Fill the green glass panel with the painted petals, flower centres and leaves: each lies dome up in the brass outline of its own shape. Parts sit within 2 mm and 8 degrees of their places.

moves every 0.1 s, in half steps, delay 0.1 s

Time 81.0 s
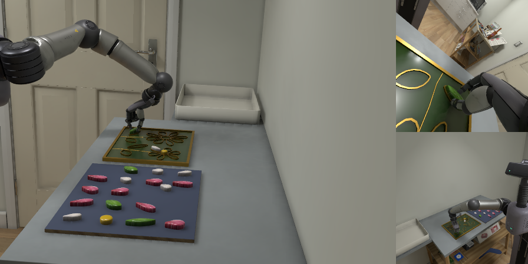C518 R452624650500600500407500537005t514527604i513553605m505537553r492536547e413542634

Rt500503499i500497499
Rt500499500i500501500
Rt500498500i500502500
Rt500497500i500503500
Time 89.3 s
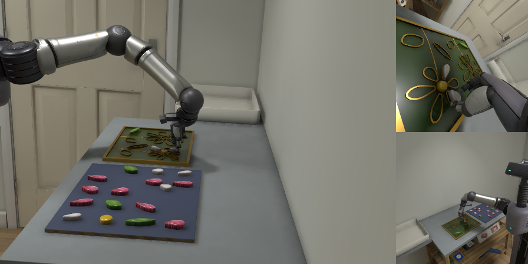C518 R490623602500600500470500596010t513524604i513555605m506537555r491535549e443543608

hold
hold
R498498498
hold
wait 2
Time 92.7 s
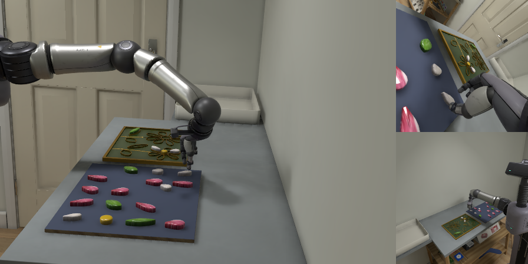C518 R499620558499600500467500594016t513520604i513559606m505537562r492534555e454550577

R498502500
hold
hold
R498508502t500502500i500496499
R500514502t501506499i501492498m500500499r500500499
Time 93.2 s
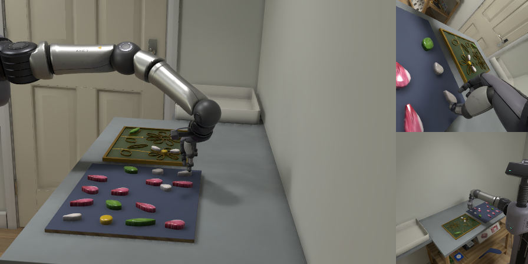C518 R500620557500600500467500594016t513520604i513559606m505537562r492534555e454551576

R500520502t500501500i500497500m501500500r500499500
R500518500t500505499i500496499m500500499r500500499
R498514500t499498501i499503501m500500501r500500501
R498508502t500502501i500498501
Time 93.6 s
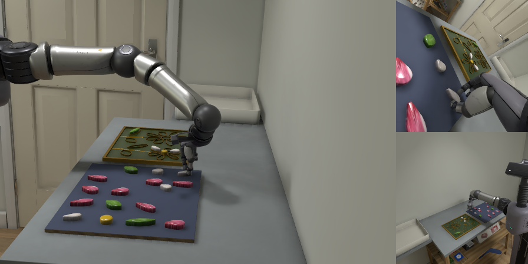C518 R500624557500600500467500594009t513524604i513554605m505537561r491534555e454553575

Rt500503501i500498501
Rt500505500i500495500
Rt500502499i500497499
Rt500506498i501493498m500500499r500500499
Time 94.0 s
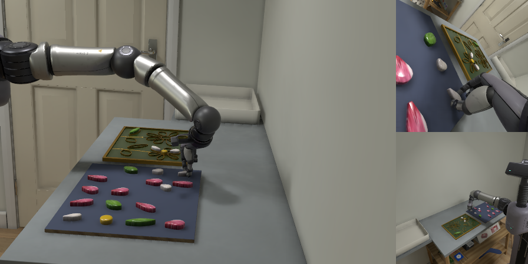C518 R500625557500600500467500594006t513526605i513552606m505537562r491534556e455553575

Rt501510497i502489497m500500497r500500497
R498496500t501512496i502488496
R498482502m500500497
R496468502500502498500m500500497r500500498
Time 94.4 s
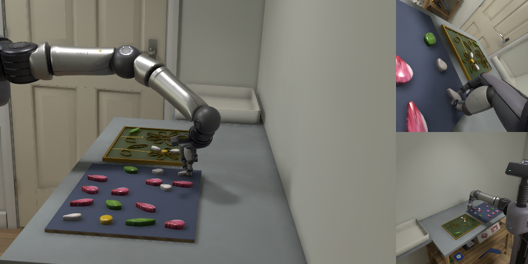C518 R500625557500600500467500594004t513527604i513550605m505537560r492534553e455553575

R493460507500512498500r500500498e496468518
R488462513500524500500m500500497r500500498e493460523
R483470522500540500500
R480480530500554502500m500500498r500500498
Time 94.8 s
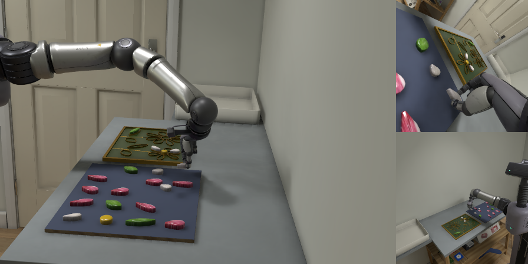C518 R499618559500600500476500597004t513527604i513550605m505537556r492534551e454548578

R476488535500568500500m500500498
R473494539500576500500
R469496541500582500500t501511497m500501498r500501498
R469498543500582500500
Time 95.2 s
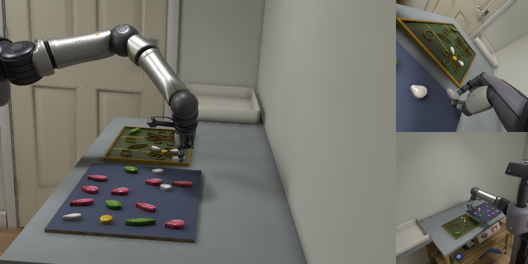C518 R495617565500600500516500599004t513527604i513550605m505537554r492534549e451540588

R469498543500584502500
R471498543500582502500
R471498543500582500500r500501499
R469498543498582500500
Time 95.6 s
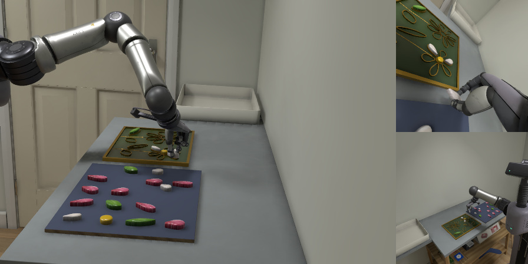C518 R490617572500600500563500578005t513527604i513550605m505538553r492535548e443533600

R469498541498582500500
R469498541500584500500
R469500543500584500500
R469500543500582500500
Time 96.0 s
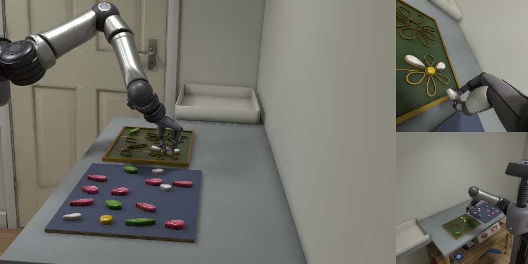C518 R485617580500600500593500538005t513527604i513550605m505538553r491536547e432527613

R471504539500576500500
R474508535500568500500
R481514528500556500500
R486520521500542500500
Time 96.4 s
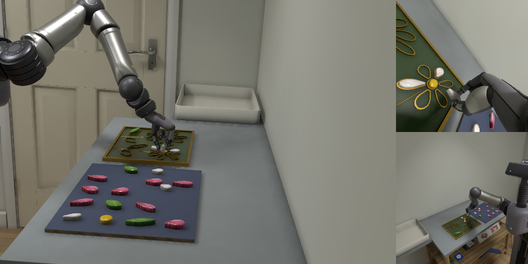C518 R481618586500600500600500493005t513527604i513550605m505538553r491536547e419523622

R490522513498524500500
R493522505498512500500
R496518502
R498512500
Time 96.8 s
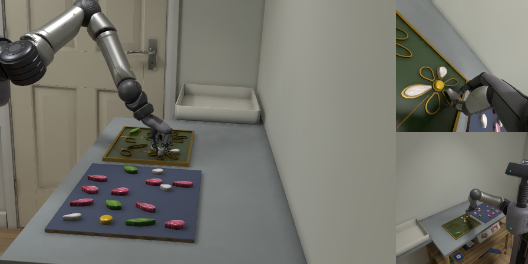C518 R479622589500600500597500478005t513527604i513550605m505538553r491536547e416525625

hold
hold
hold
R498500500500504500500
R498502500500508500500
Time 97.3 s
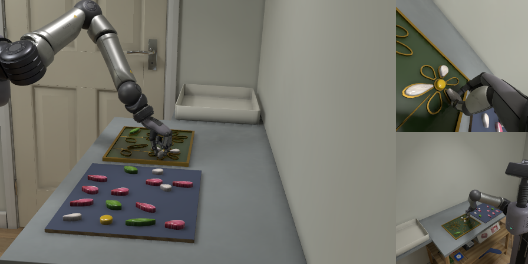C518 R479623588500600499597500478005t513527604i513550605m505538553r491536547e416527626

R498506500
R498506500
R498506500
Rt501509498i501493498
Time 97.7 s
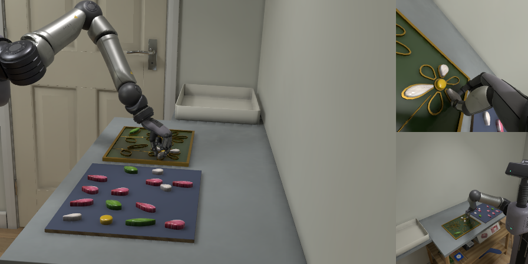C518 R479624588500600499597500474005t513527604i513550605m505538553r491536547e417527626

Rt500503499i500497499
Rt500499500i500501500
Rt500498500i500502500
Rt500497500i500503500
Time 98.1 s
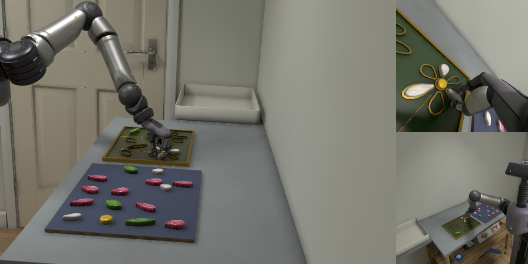C518 R479625588500600499597500474007t513525604i513552605m505538553r491536547e417528626

hold
Ri500502500m500500501r500500501
Ri500502500m500498503r500499504
Rm500499503
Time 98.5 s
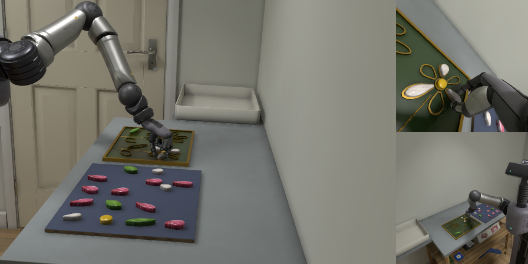C518 R479625588500600499597500474011t513523604i513554605m505538554r491536547e417528626

R498484500m500499506r500499505e494490499
R498470500r500499504
R495462491500498500500m500500503r500499504
R493464477500494500500t500496500i499505500m500500502
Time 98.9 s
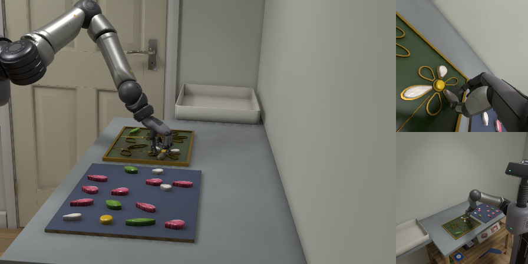C518 R479622588500600500597500474011t513523604i513556605m505536559r492534553e416526626

R488470450500490500500t500491500i499509500m500500502
R482476426500484500500r500500501
R476484397500478500500i500505500m500500502
R470490376500474500500e577526456
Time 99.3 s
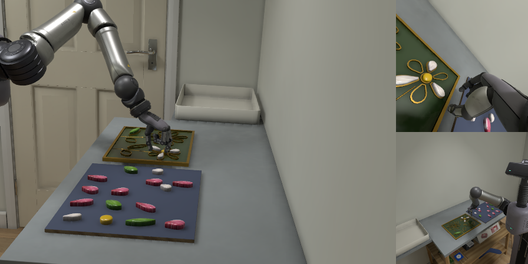C518 R477617579500600500598500481022t512515604i512564605m505536561r492534555e418522622

R468496359500470500500e598536437
R466498355500470500500
R466498353500470500500
R464498353500470498500
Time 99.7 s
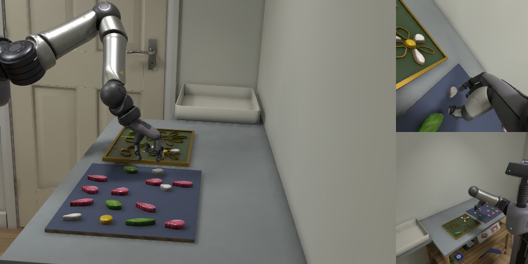C518 R472616555500600500600500499024t512514604i512565605m505536563r492534556e433527612

R464498353500468498500
R464498353500468500500
R466498353500468500500
R464498355500470500500
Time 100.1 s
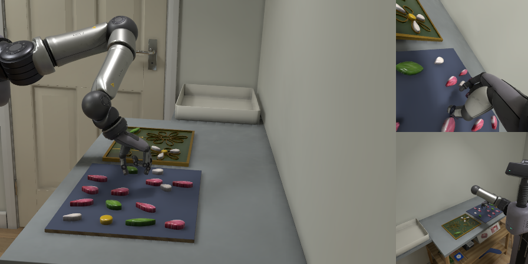C518 R467616529500600500598500518024t512514604i512565605m505536563r492534556e449535589

R464500355500470500500
R464500357500470500500
R467504365498472500500
R470508378498474500500
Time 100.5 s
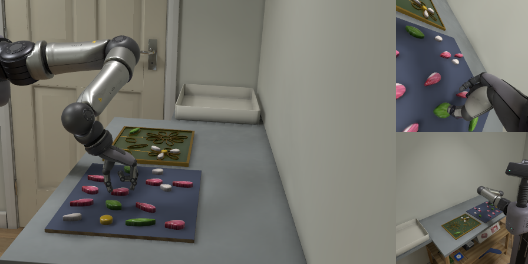C518 R461616504500600500593500536024t512514604i512565605m505536563r492534556e453546563

R475514405498480500500
R482516429500484500500
R488516460
R494512481
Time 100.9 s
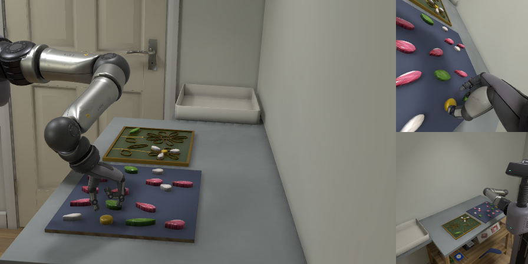C518 R457619487499600500588500548024t512514604i512565605m505536563r492534556e449555544

R498506496
hold
hold
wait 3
R500498504
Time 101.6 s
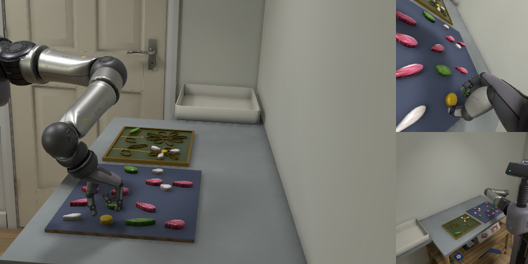C518 R456620485500600500588500548024t512514604i512565605m505536563r492534556e448556541

hold
R500498504
R500498504
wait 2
R500506502t500501500i500499500
R500514500t501506499i501494499m500501499r500500499
R498520500t500501500i500499500m500501500r500499500
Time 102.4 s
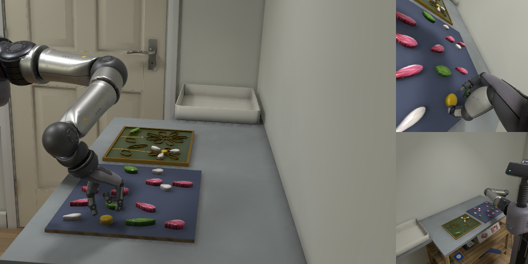C518 R457620486500600500588500548024t512514604i512565605m505536563r492534556e448556541

R498518500r500499500
R498512502r500500501
R500506502t500503500i500496500
Rt500504500i500495500
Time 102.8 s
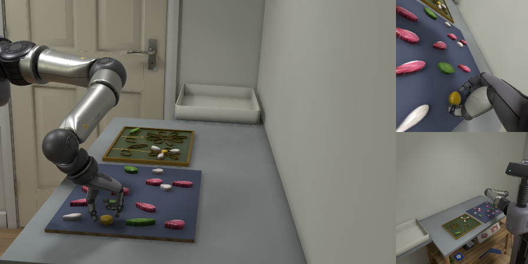C518 R457624485500600500588500548022t513516604i513563605m505537562r492533556e448557540

R500500502t500504500i500495500
Rt500504500i500495500
Rt500503500
Rt500499500i500499500
Rt500503500i500495499m500500499r500500499
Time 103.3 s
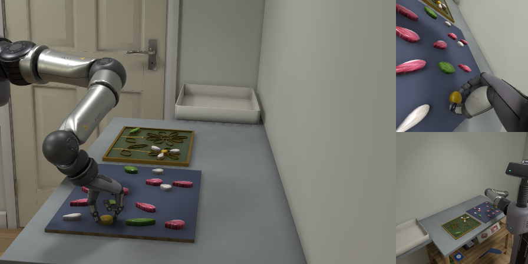C518 R457624485500600500588500548015t513520604i513558606m505537562r492534556e448557540

Rt500508498i501491497m500500497r500500497
R500496502t501511498i502489497
R500482504t501511497m500500497
R499468510t501512497i501490497m500500497r500500498
R501460526498498500500r500500498
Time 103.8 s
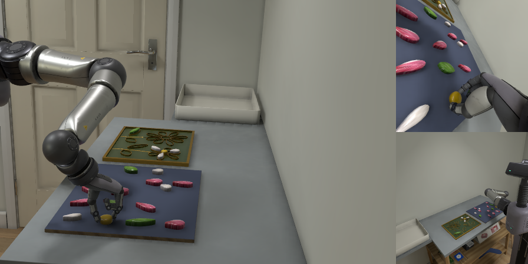C518 R457624485500600500588500548014t513520604i513556605m506537559r492534553e448557540

R505462547m500500497r500500498
R512472576500494500500
R517480603500492500500m500500498r500500498
R520488629500488500500m500500498r500500498
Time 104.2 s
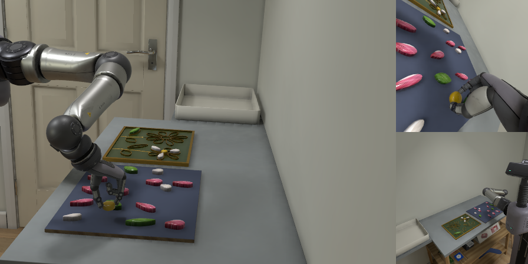C518 R458618492500600499587500549013t513521604i512556605m506537556r492534551e451553548

R520494645500488500500e513446614
R521498653502488500500m500500498r500501498
R523498654502488500500
R521498653502486500500
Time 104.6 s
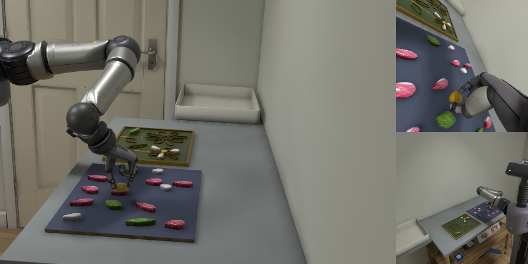C518 R461617516500600499584500555013t513521604i512556605m506537554r492534549e454544567

R521498653500486500500
R521498655500488500500m500501500r500501499
R523498656500488500500
R521498653502488500500
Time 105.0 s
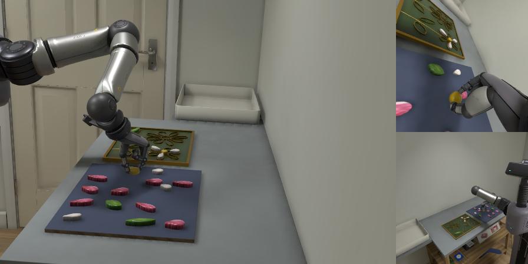C518 R466617542501600499579500561013t513521604i512556605m506537553r492535548e449536590

R521498653502486500500
R521498651502488500500
R523498654500488500500
R521498653500488500500
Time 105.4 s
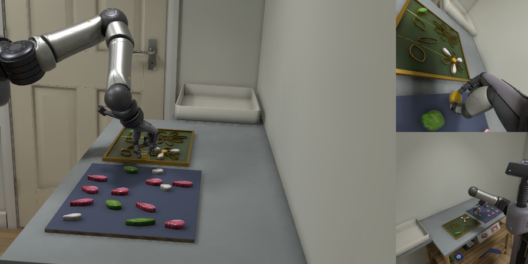C518 R470617569500600500574500567014t513521604i512556605m506538553r492536547e437530609

R521498653500486500500
R521498653500488500500
R523498654500488500500e428498550
R521498653500488500500e435506545
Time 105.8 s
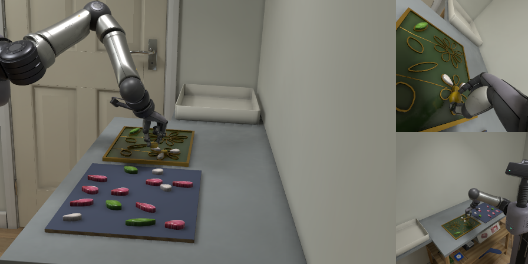C518 R474617596500600499569501573014t513521604i512556605m506538553r492536547e423527621

R521498651502488500500
R518502641502488498500
R518508627502490498500
R513516602500492498500
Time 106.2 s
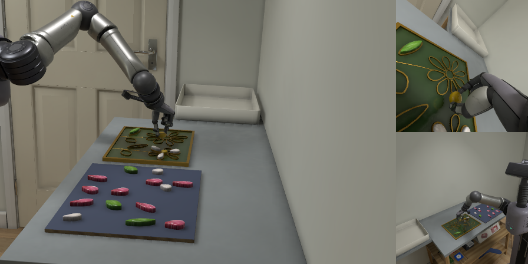C518 R478617623499600500563501577014t513521604i512556605m506538553r492536547e413528628

R510520576500494500500
R505522545
R502522520
R499518506
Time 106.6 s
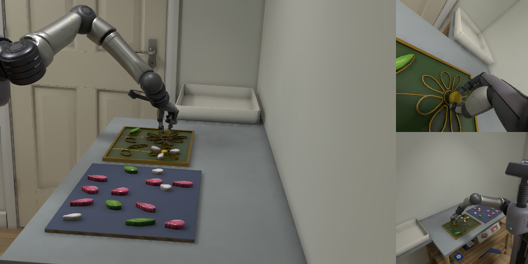C518 R480620638500600499560501580014t513521604i512556605m506538553r492536547e411531631

R498512502
R498506500
hold
hold
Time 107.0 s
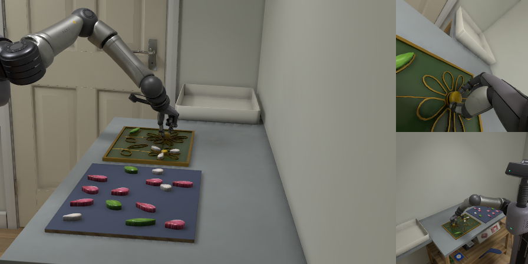C518 R480623639500600500560500580014t513521604i512556605m506538553r492536547e412533631

hold
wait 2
R496498498
hold
R496498498
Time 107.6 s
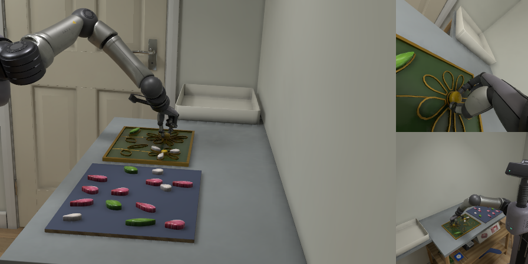C518 R480624638500600500560500580014t513521604i512556605m506538553r492536547e412534631

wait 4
R498500502
R498502502
R496504502
R496504500
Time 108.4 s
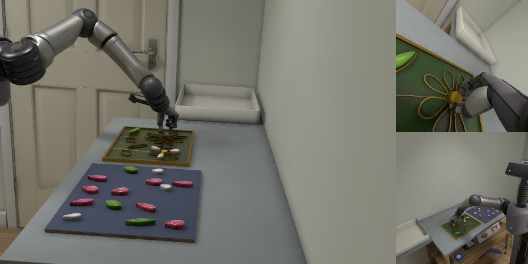C518 R480624638500600500560500580014t513521604i512556605m506538553r492536547e412534631

Rt500508498i501492498
R498500500t500503500i501497500
Rt500499500i500501500
Rt500498500i500502500
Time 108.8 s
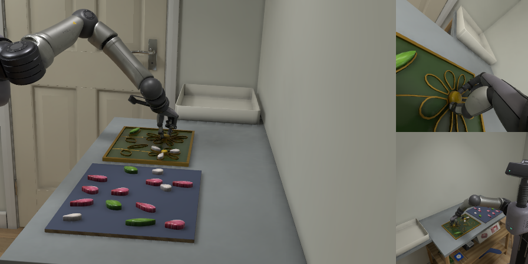C518 R480625638500600500560500580014t513520604i512556605m506538553r492536547e413534631

Rt500497500i500504500
hold
hold
hold
